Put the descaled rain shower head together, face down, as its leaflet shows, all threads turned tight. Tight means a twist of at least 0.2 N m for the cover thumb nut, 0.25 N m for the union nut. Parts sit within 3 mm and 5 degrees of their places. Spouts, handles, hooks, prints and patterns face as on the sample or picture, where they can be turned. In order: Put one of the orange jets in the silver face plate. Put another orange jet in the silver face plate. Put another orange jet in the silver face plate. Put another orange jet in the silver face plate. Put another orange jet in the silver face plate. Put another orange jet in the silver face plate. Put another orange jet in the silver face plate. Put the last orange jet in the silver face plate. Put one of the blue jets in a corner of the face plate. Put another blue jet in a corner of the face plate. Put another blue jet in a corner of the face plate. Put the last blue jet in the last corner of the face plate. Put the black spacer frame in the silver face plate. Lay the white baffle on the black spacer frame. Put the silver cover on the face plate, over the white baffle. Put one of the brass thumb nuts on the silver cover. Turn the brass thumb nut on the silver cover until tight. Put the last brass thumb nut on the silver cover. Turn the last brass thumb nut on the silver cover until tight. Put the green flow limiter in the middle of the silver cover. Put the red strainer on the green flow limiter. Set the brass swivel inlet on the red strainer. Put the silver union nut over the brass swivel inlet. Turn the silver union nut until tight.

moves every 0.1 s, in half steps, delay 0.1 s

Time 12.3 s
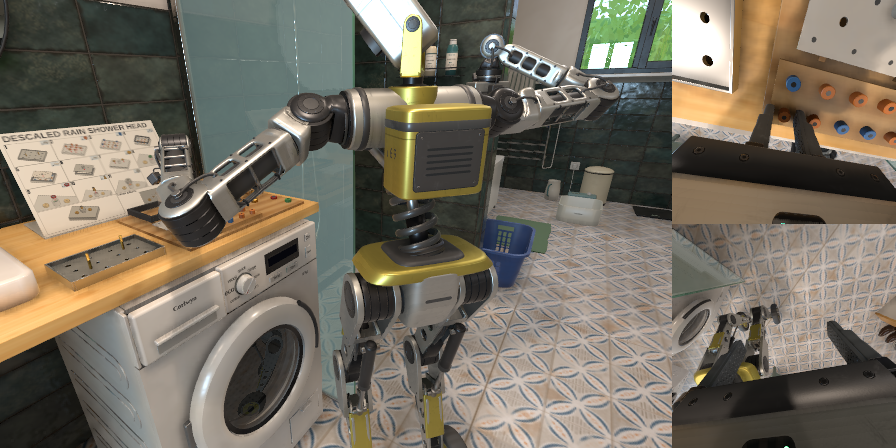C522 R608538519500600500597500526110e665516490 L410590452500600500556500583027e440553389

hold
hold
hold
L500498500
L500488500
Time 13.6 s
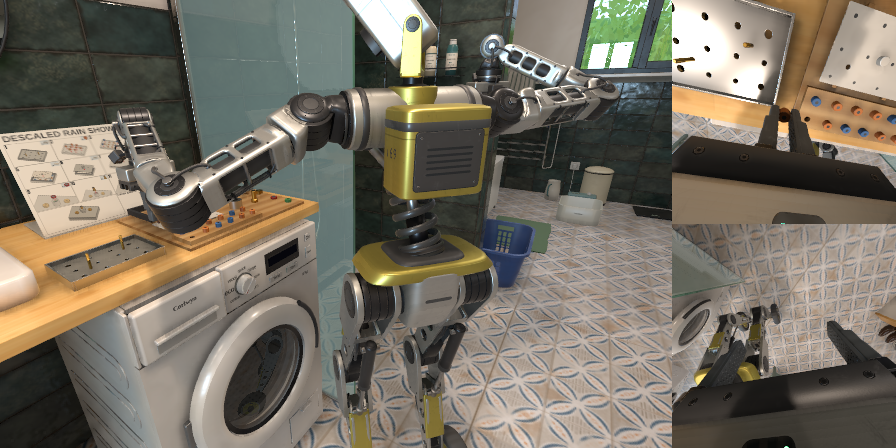C522 R608538519500600500597500526110e665516490 L389575443501600501556499583014e433547393

L404500458
L406504459
L406506459
L413510461
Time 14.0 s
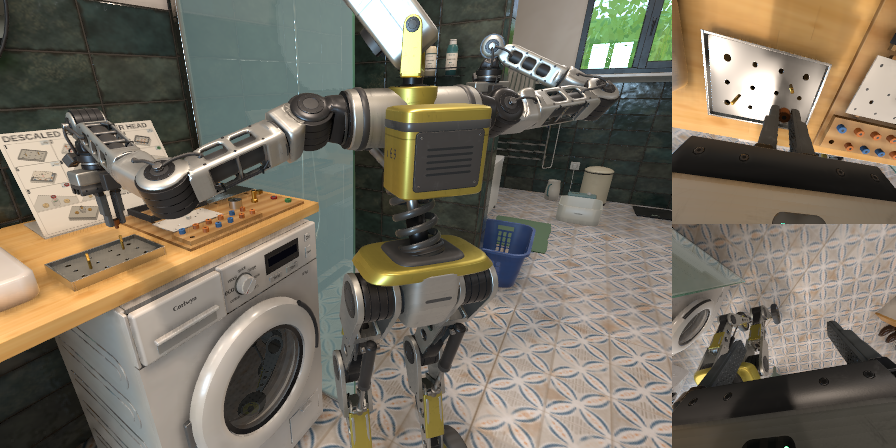C522 R608538519500600500597500526110e665516490 L370575435501600501556499583014e427542398

L425514467
L451520478e484478517
L476524488
L490516494
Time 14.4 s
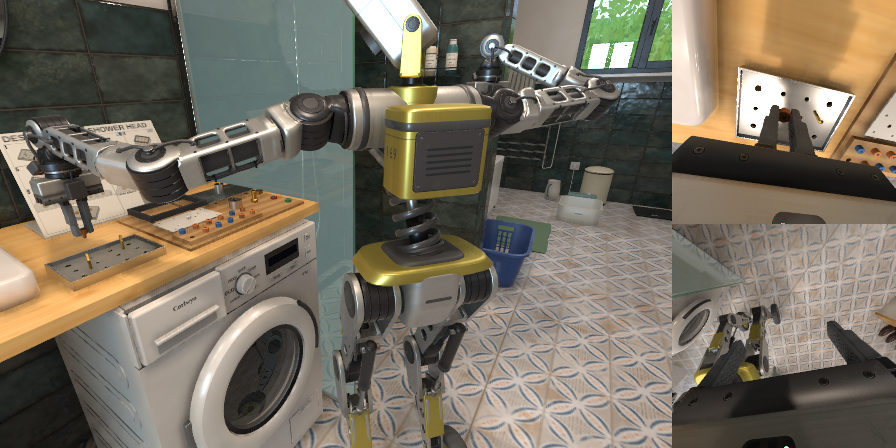C522 R608538519500600500597500526110e665516490 L359579430500600500556500583014e424537402

L498506499
hold
hold
L501512502
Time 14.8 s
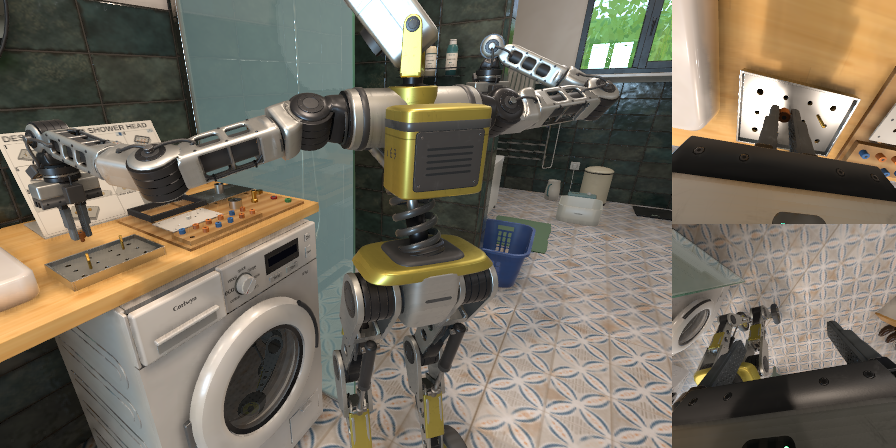C522 R608538519500600500597500526110e665516490 L358580429500600500556500583014e424538402

L501524502
L501538504
L501548504
L501542504
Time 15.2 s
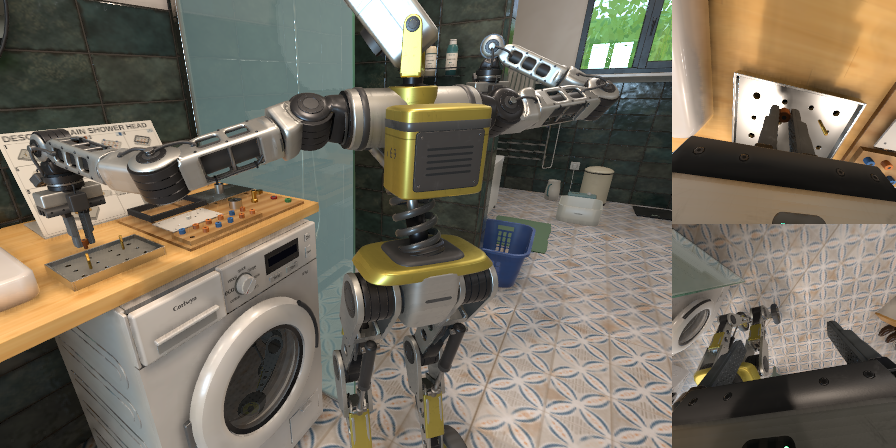C522 R608538519500600500597500526110e665516490 L359586430500600500556500583014e424539402

L501530502
L500520500
L499516498500502500500
L500516500
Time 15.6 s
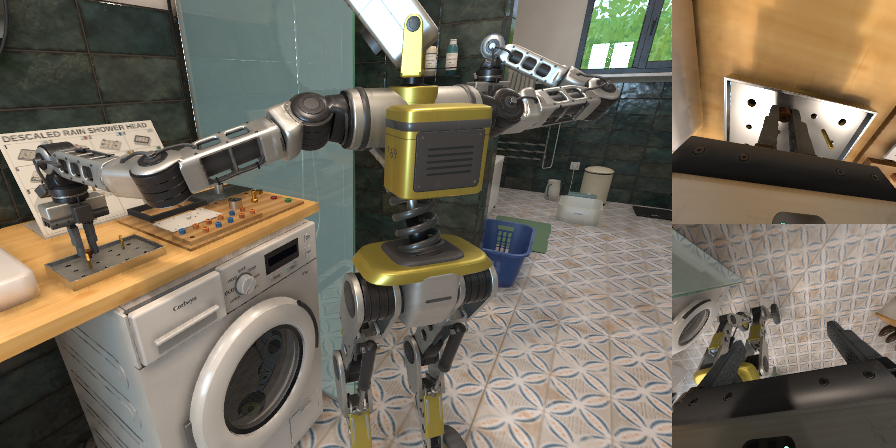C522 R608538519500600500597500526110e665516490 L359591430500600500556500583014e425540402

hold
hold
hold
L500500500500500500513
hold
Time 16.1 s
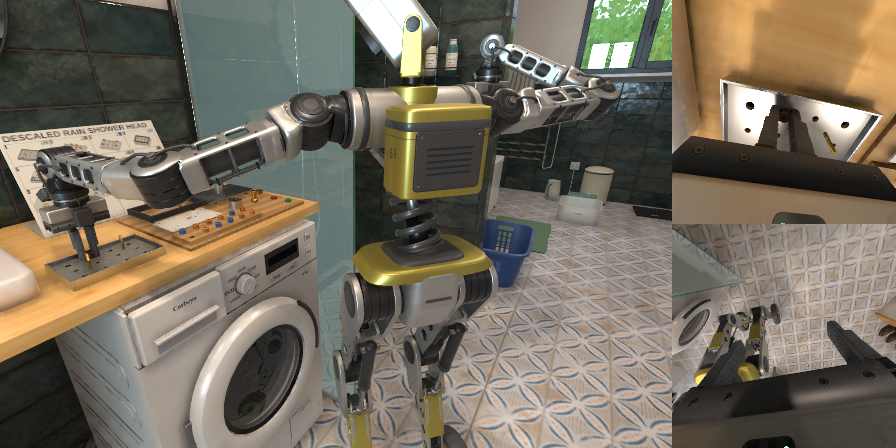C522 R608538519500600500597500526110e665516490 L359593430500600500556500583014e425541402

hold
hold
L500498500
L500486500
L502470501
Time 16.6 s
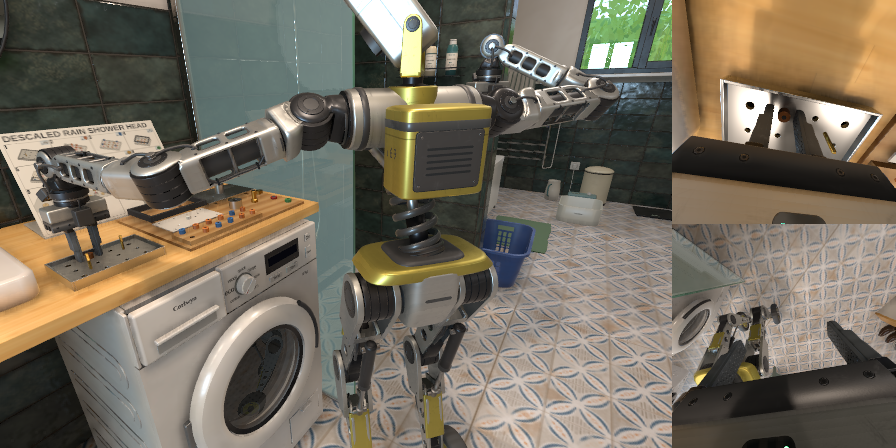C522 R608538519500600500597500526110e665516490 L359592430500600500556500583027e425541402

L510450508
L523436517
L547440535e510496483
L567454548
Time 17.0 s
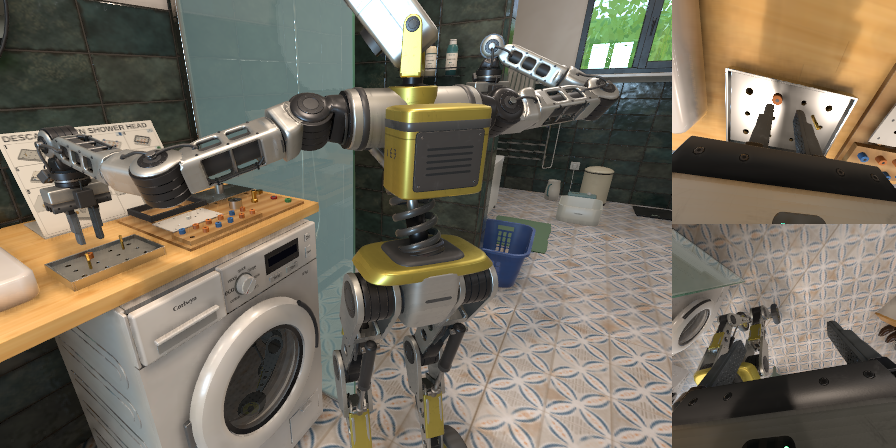C522 R608538519500600500597500526110e665516490 L362581433500600500556500583027e425540401

L578472558
L581488561
L584498564
L584500564
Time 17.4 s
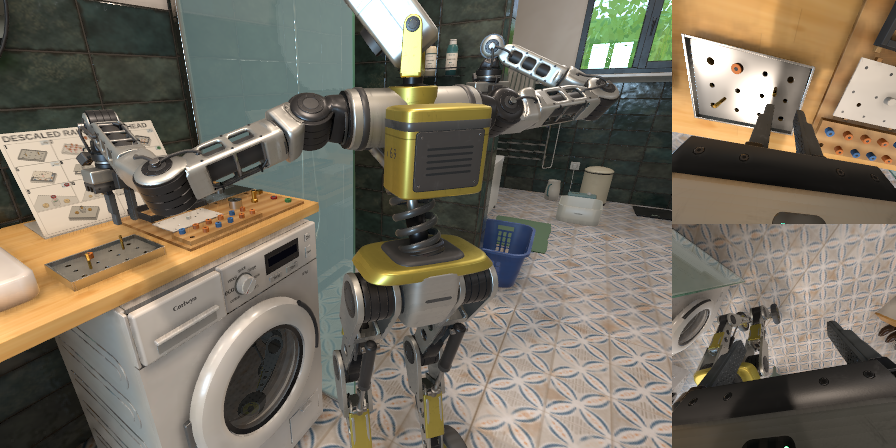C522 R608538519500600500597500526110e665516490 L381576447499600500556501583027e428543397

L584502564e502506499
L584508564e499500502
L581520563
L576532558
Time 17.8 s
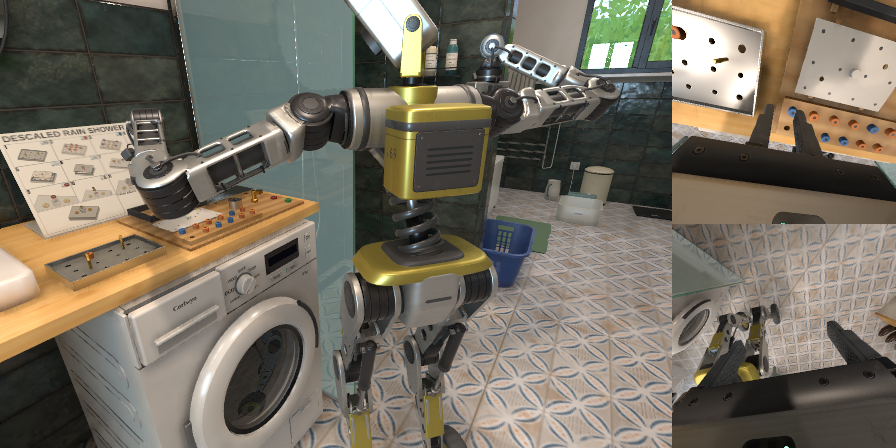C522 R608538519500600500597500526110e665516490 L398578460499600500556501583027e428544398

L557548543
L534556526
L516550512
L505536505
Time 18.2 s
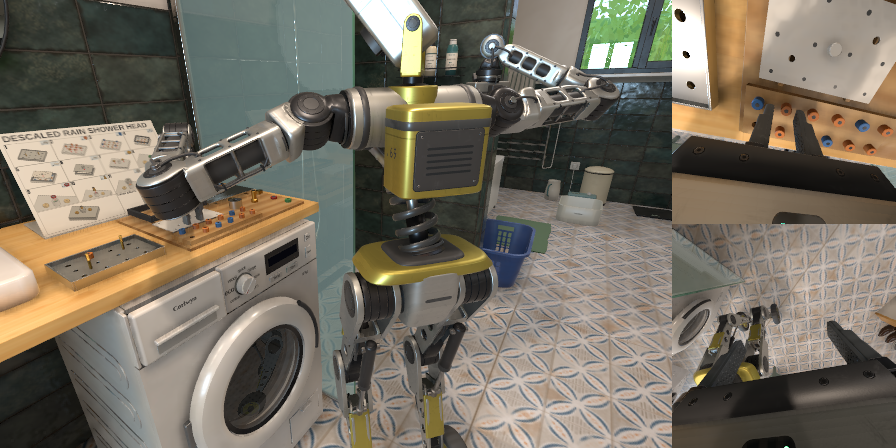C522 R608538519500600500597500526110e665516490 L407588466500600500556500583027e428545399

L500518500
hold
hold
L500500500
L500500500500500500473
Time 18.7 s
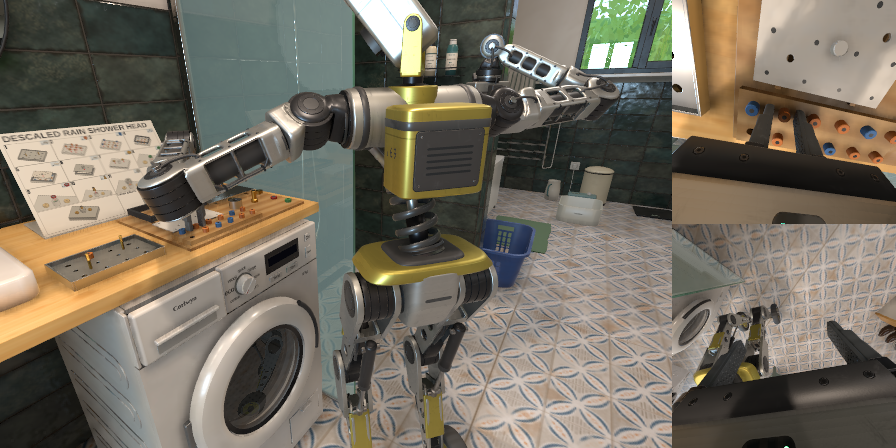C522 R608538519500600500597500526110e665516490 L407590466500600500556500583027e429546398

hold
hold
hold
L500498500
L500486500
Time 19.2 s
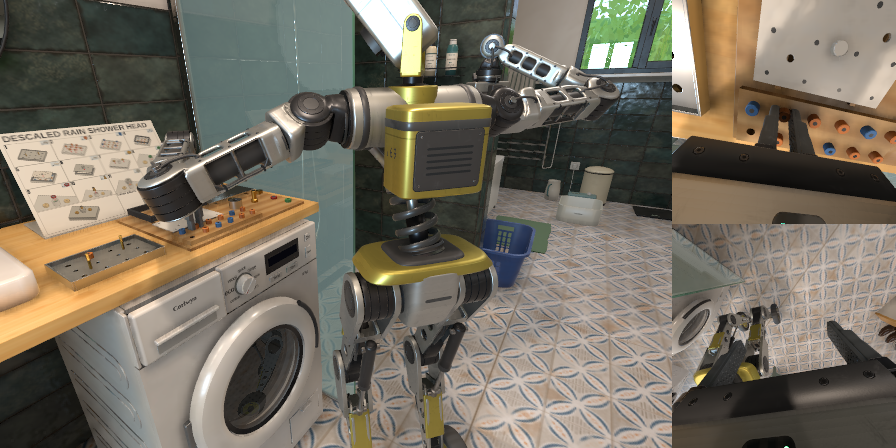C522 R608538519500600500597500526110e665516490 L407590466500600500556500583014e429546398

L498468499
L483446490
L465434478e492486502
L440444462
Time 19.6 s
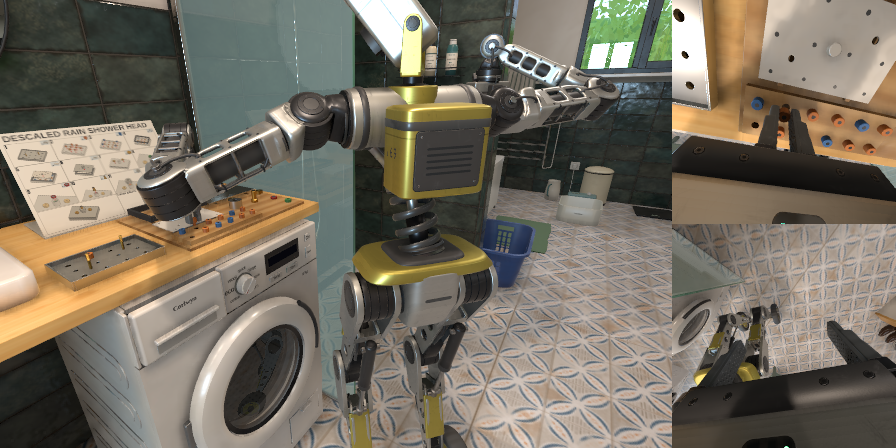C522 R608538519500600500597500526110e665516490 L404582465500600500556500583014e428544399

L420464449
L407482440
L405494439
L405504439
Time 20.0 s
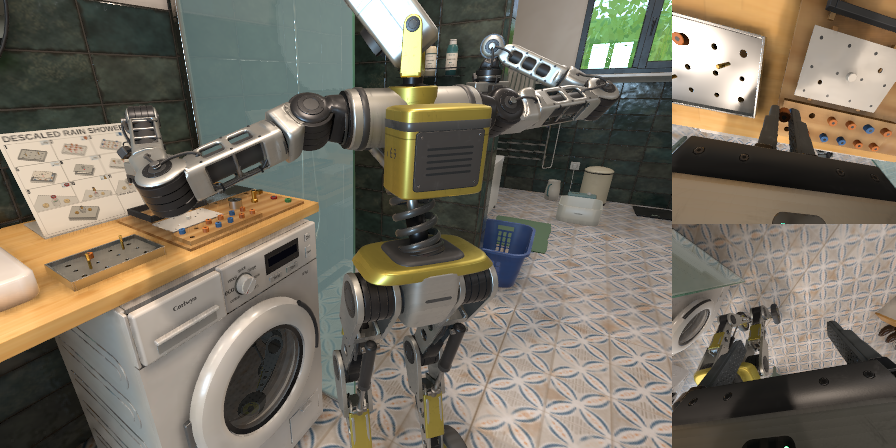C522 R608538519500600500597500526110e665516490 L387575454501600501556499583014e427543399

L407514440e489478505
L415528446
L430542457
L456544475
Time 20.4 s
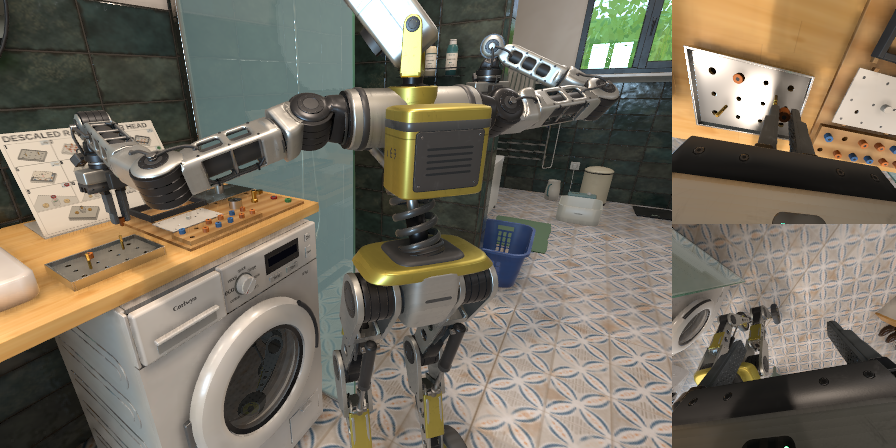C522 R608538519500600500597500526110e665516490 L369579442501600500556499583014e425540401

L480538489
L495522497
hold
hold
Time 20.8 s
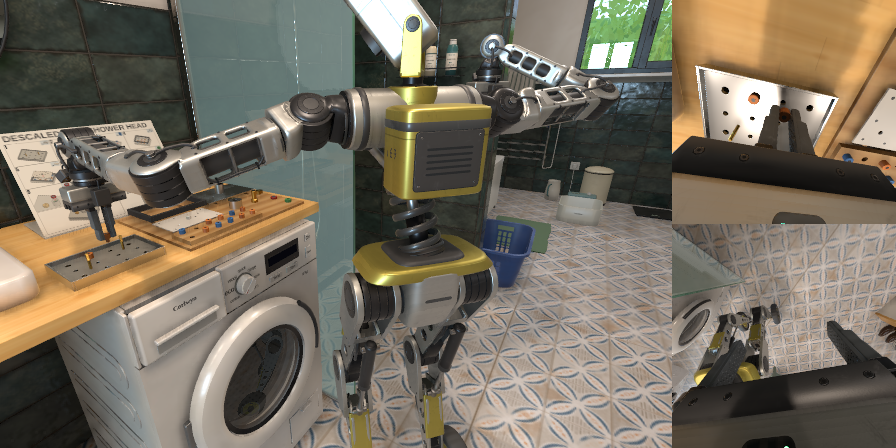C522 R608538519500600500597500526110e665516490 L365585440500600500556500583014e425540401

hold
L499512498
L501524498
L501528498
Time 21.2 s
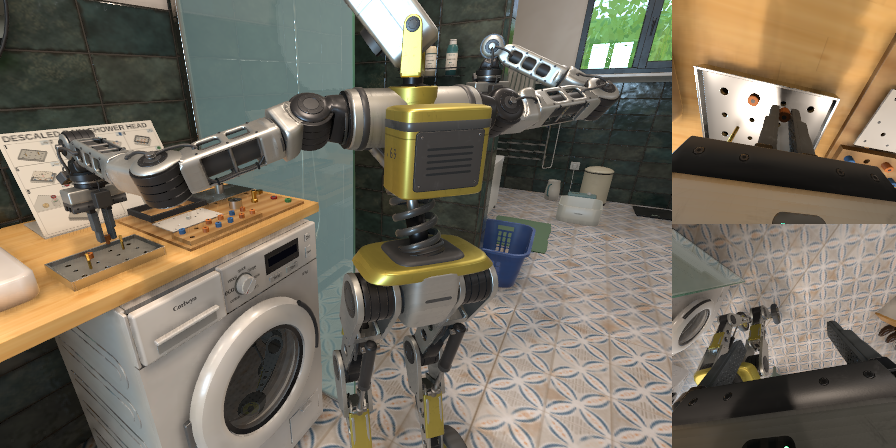C522 R608538519500600500597500526110e665516490 L365587439500600500556500583014e425540401

L500526500
L498522501
L500518500
hold
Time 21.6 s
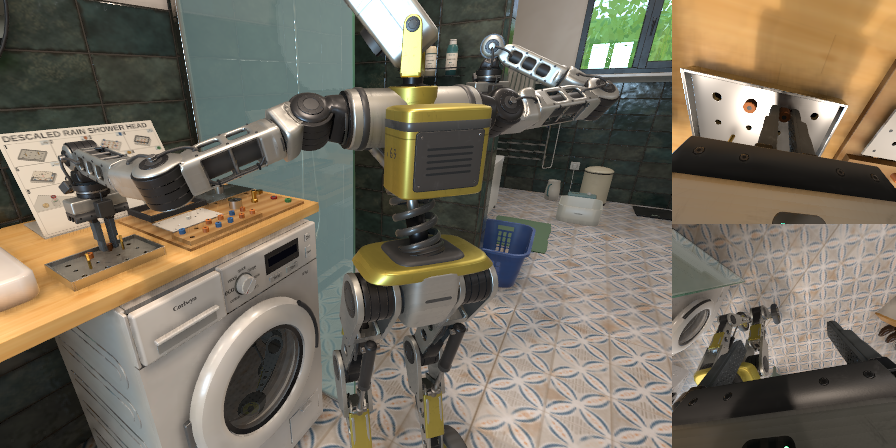C522 R608538519500600500597500526110e665516490 L365592439500600500556500583014e425542401

hold
L500500500
hold
L500500500500500500513
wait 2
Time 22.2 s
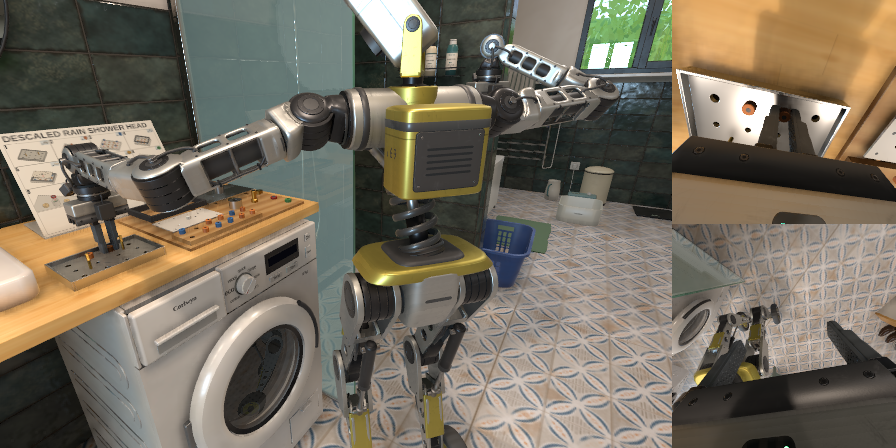C522 R608538519500600500597500526110e665516490 L365593439500600500556500583028e426542401

hold
L500498500
L500486500
L502468501
L517446508
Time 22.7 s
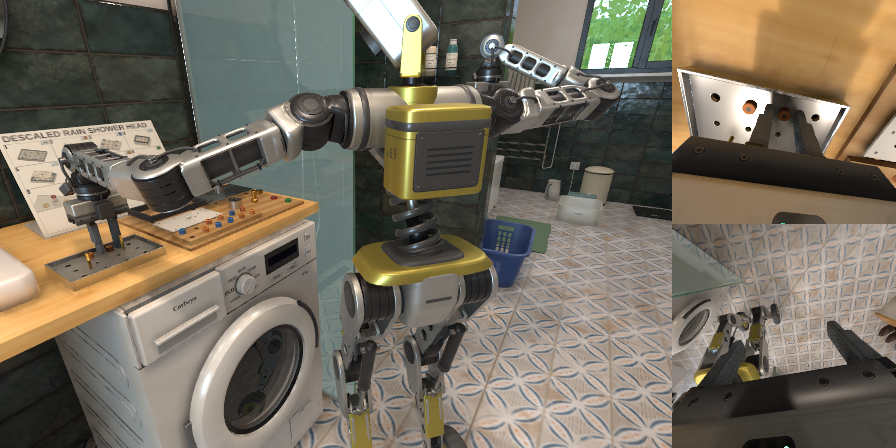C522 R608538519500600500597500526110e665516490 L365591439500600500556500583027e425542401

L535432515
L563440524e512502482
L584458533e518508476
L598478540
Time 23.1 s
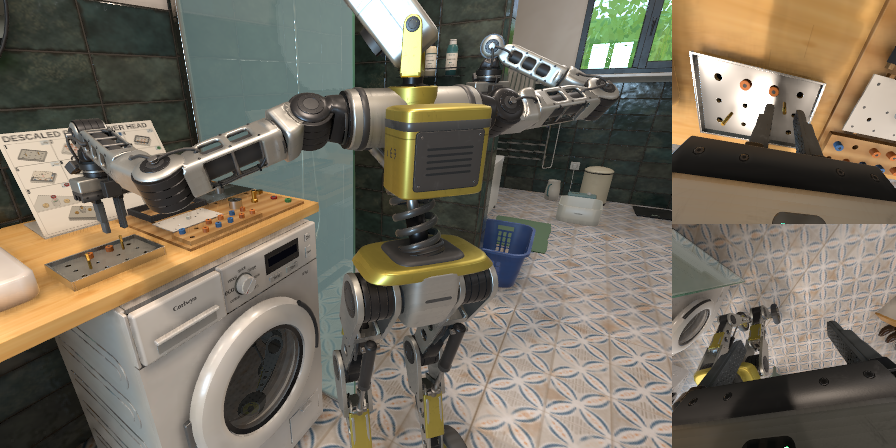C522 R608538519500600500597500526110e665516490 L372579443500600500556500583027e427542399

L603492543
L603500545
L603504543
L603516543e511512493
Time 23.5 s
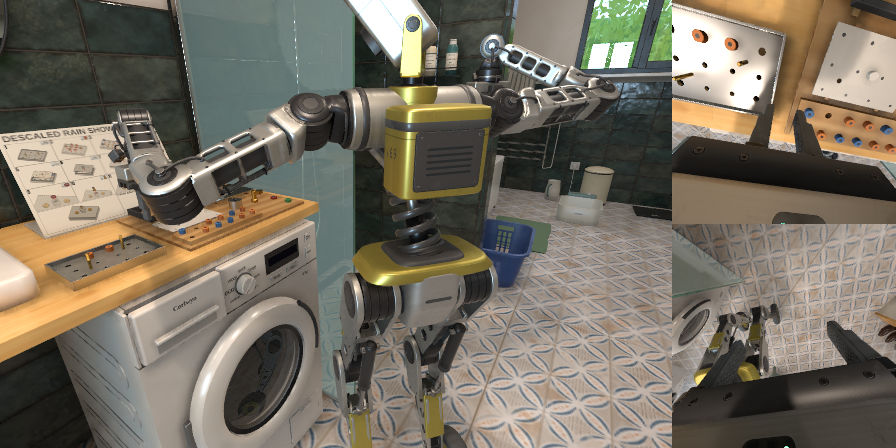C522 R608538519500600500597500526110e665516490 L396576452499600500556501583027e432547395

L596530540
L573548532
L549558522
L526554512
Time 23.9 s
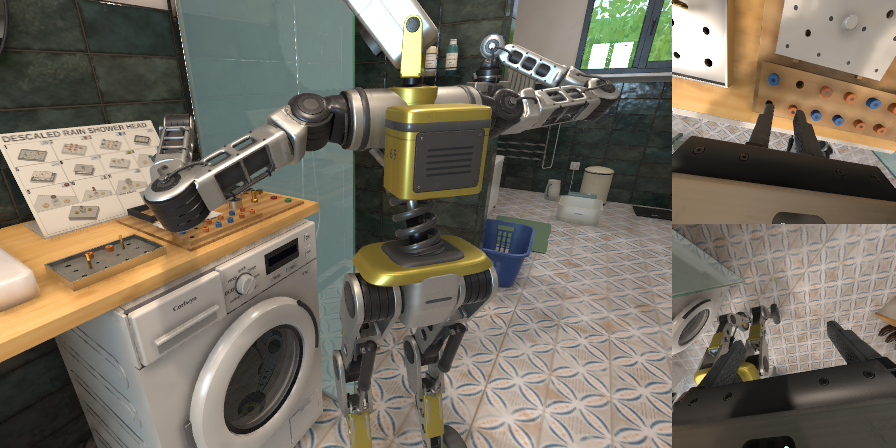C522 R608538519500600500597500526110e665516490 L413583460499600500556501583027e434549393

L509540504
L500520500
hold
L500500500
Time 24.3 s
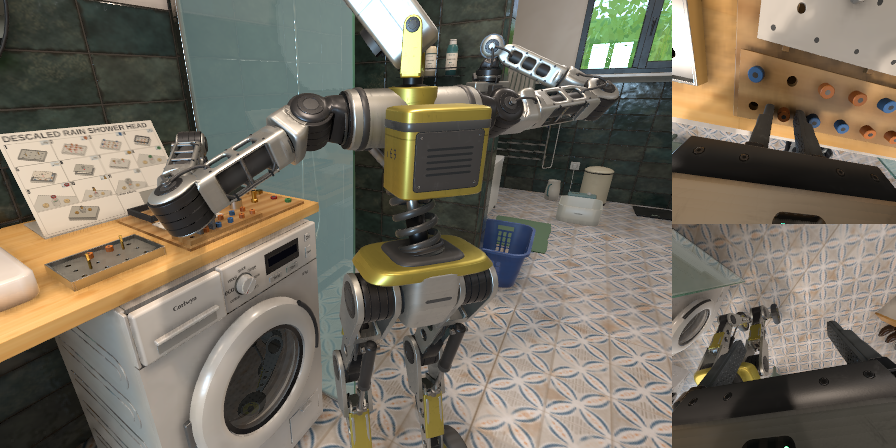C522 R608538519500600500597500526110e665516490 L415590460500600500556500583027e435550393

hold
L500500500500500500473
hold
hold
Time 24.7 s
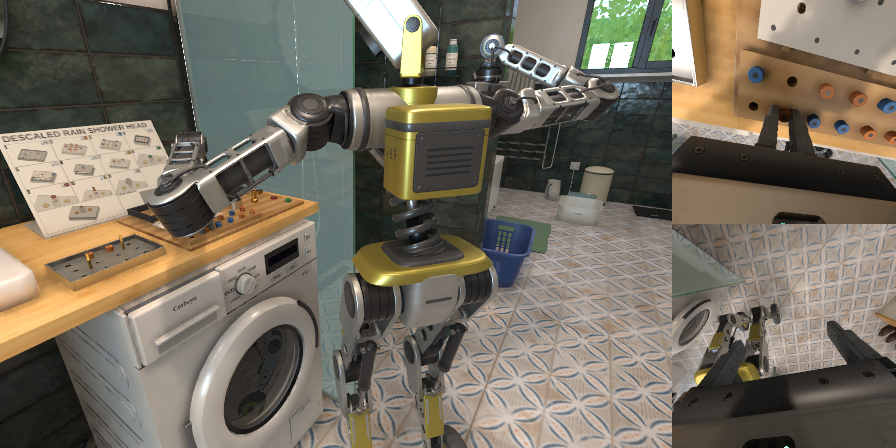C522 R608538519500600500597500526110e665516490 L415590460500600500556500583015e435550393

hold
L500498500
L500486500
L498470499
L487448489
L470436475
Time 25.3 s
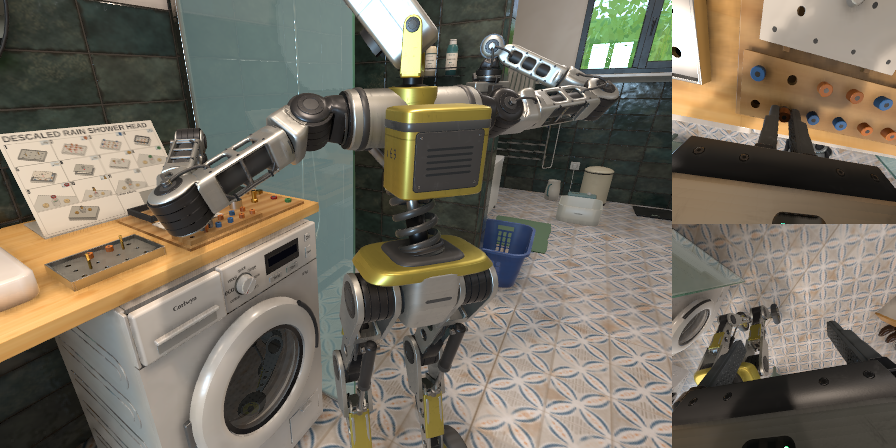C522 R608538519500600500597500526110e665516490 L415587460500600500556500583014e435550393

L447444456
L429462443e505490488
L420480435e508488483
L417492431
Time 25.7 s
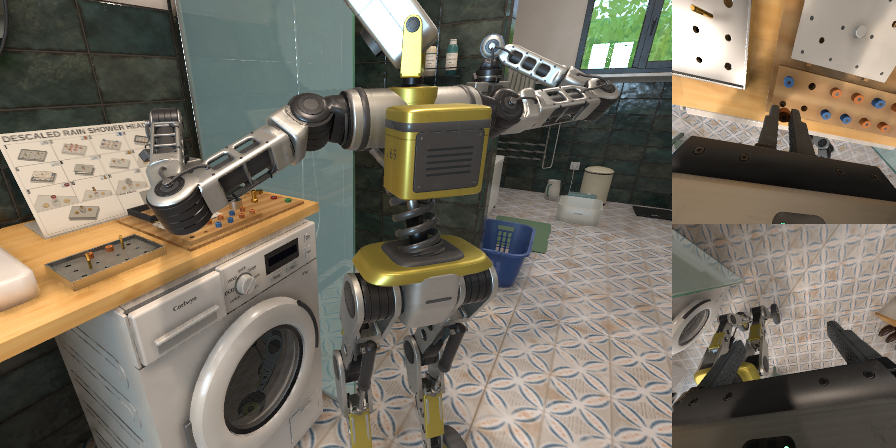C522 R608538519500600500597500526110e665516490 L403575450500600501556499583014e435548391

L415500430
L414502428
L415502430
L415502430
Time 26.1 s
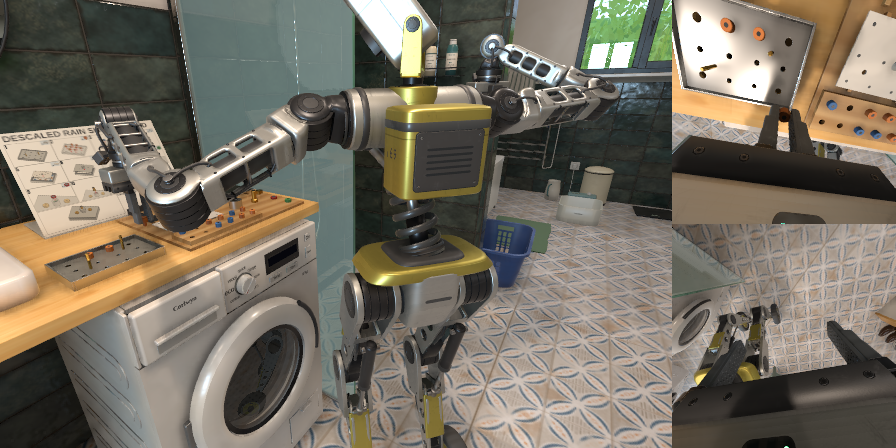C522 R608538519500600500597500526110e665516490 L385575435501600501556499583014e434546391

L413506430
L415514432e478470512
L426530439e481478513
L439542450e483498521
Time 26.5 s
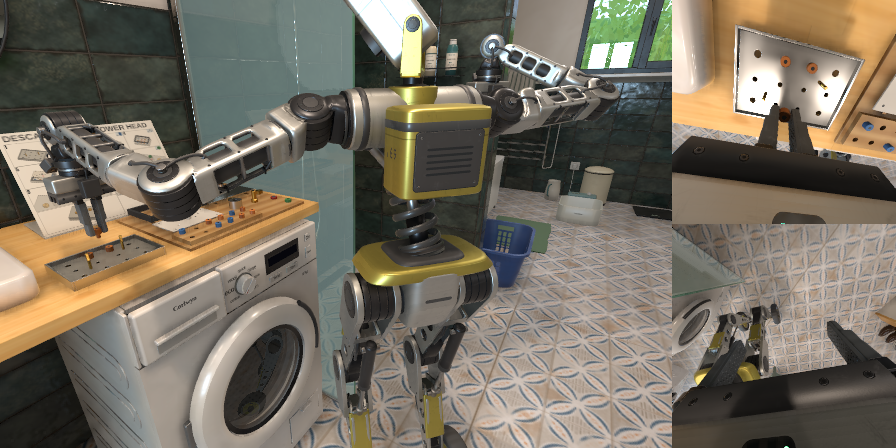C522 R608538519500600500597500526110e665516490 L369576423501600501556499583014e431542393

L461544469e491512519
L482536488
L495522497
hold
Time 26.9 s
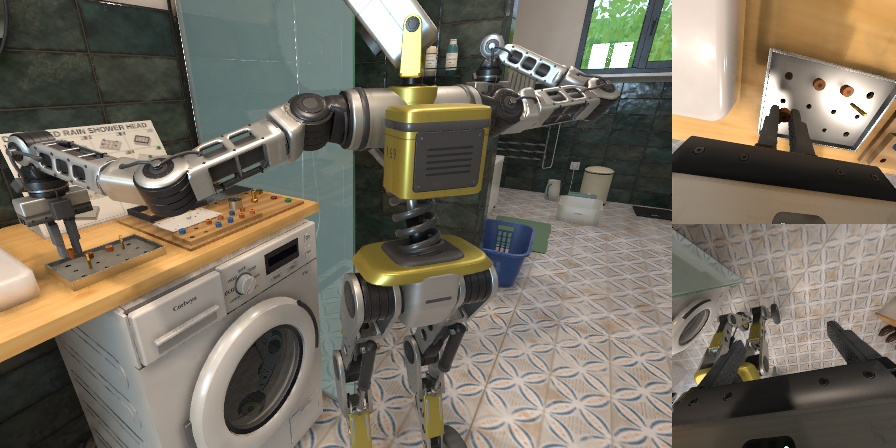C522 R608538519500600500597500526110e665516490 L361585416500600500556500583014e429543396

hold
hold
L502512499
L501522498
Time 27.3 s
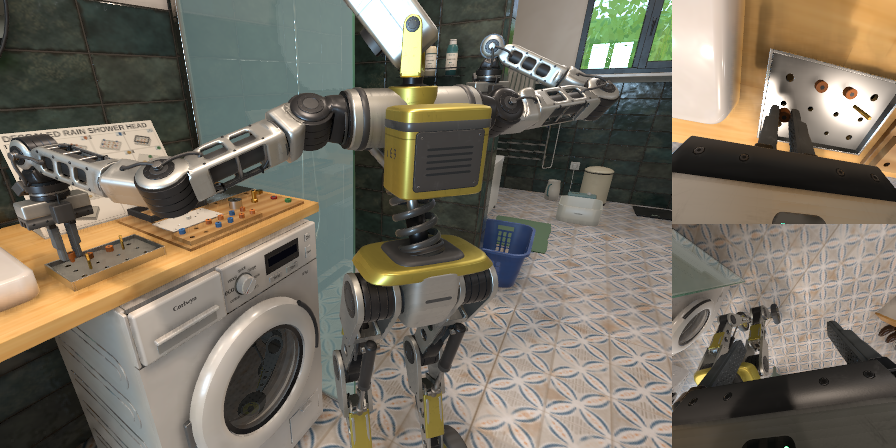C522 R608538519500600500597500526110e665516490 L361585416500600500556500583014e429543396

L499528498
L500526500
L500522500
L500518500
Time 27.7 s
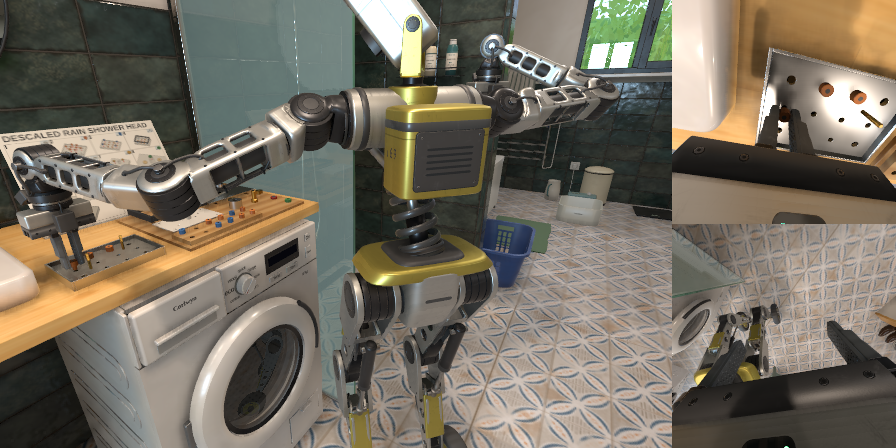C522 R608538519500600500597500526110e665516490 L361590415500600500556500583014e430545396

L499514498
hold
hold
L500500500500500500513
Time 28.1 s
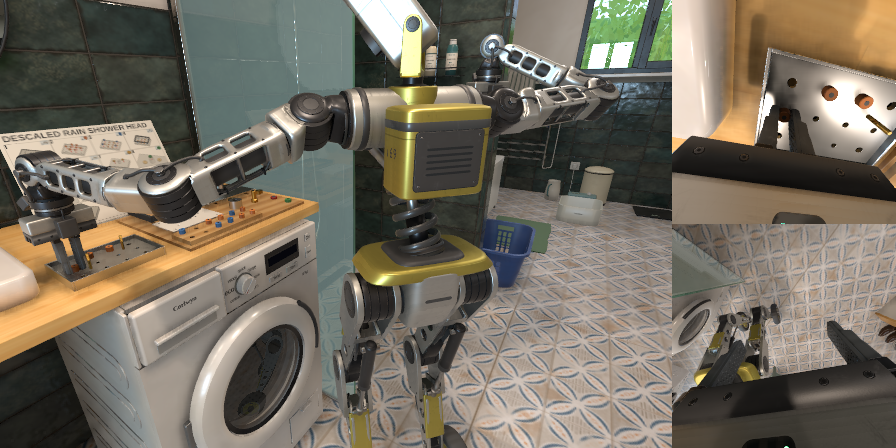C522 R608538519500600500597500526110e665516490 L361593415500600500556500583014e430545396

hold
hold
hold
L500496500
